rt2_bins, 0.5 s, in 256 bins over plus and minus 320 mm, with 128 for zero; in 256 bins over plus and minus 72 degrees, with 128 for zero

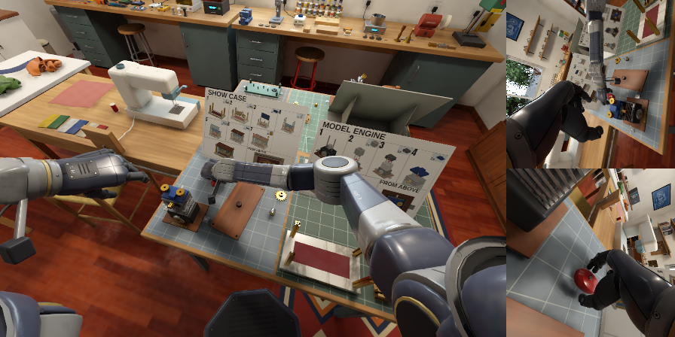R 589 114 22, 32 -19 -93, 50 86 0, 55, tips 15 12 124, 24 82 125, 6 81 125, -10 40 66, -22 39 60. L 373 269 321, 36 6 -93, -40 91 -10, 38, tips 15 -11 124, 15 -83 125, 6 -44 74, -10 -40 66, -22 -39 59. Base. Head -5 52. Camera 108 18 705, 61 -7 -79, -9 -100 2

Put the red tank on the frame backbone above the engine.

0 128 128 127 128 128 128 139 128 130 128 128 126 128 128 126 128 128 128 128 128 128 128 128 128 128 128 128 128 154 128 128 128 128 128 128 128 128 128 128 128 128 128 128 128 128 128 128 128 128
